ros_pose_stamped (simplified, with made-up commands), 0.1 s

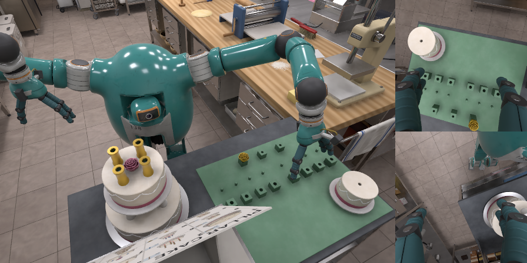R 261 -278 297, 0 0 -100, 0 100 0, 126, tips 0 -75 146, 12 74 147, -12 74 147. L 444 528 209, 23 21 -95, 49 -87 -8, 126, tips 0 76 145, 12 -75 146, -12 -75 146. Base. Camera 854 168 786, -71 4 -71, 8 100 -2
right_pose: {position: {x: 0.2606, y: -0.2780, z: 0.2975}, orientation: {x: 0.000, y: 1.000, z: 0.001, w: 0.001}}
right_gripper: {position: 0.1261}
right_thumb: {thumb_x: 0.0000, thumb_y: -0.0749, thumb_z: 0.1456}
right_index: {index_x: 0.0115, index_y: 0.0736, index_z: 0.1467}
right_middle: {middle_x: -0.0115, middle_y: 0.0736, middle_z: 0.1467}
left_pose: {position: {x: 0.4436, y: 0.5281, z: 0.2091}, orientation: {x: -0.956, y: -0.247, z: -0.138, w: 0.076}}
left_gripper: {position: 0.1261}
left_thumb: {thumb_x: 0.0000, thumb_y: 0.0759, thumb_z: 0.1450}
left_index: {index_x: 0.0115, index_y: -0.0750, index_z: 0.1460}
left_middle: {middle_x: -0.0115, middle_y: -0.0751, middle_z: 0.1462}
base: {forward: 0.0000, left: 0.0000, turn_left: 0.000}

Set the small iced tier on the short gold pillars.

right_pose: {position: {x: 0.2607, y: -0.2780, z: 0.2973}, orientation: {x: 0.000, y: 1.000, z: 0.000, w: 0.001}}
left_pose: {position: {x: 0.4471, y: 0.5769, z: 0.1894}, orientation: {x: -0.941, y: -0.288, z: -0.156, w: 0.083}}
left_thumb: {thumb_x: 0.0000, thumb_y: 0.0766, thumb_z: 0.1450}
left_index: {index_x: 0.0115, index_y: -0.0749, index_z: 0.1461}
left_middle: {middle_x: -0.0115, middle_y: -0.0750, middle_z: 0.1463}
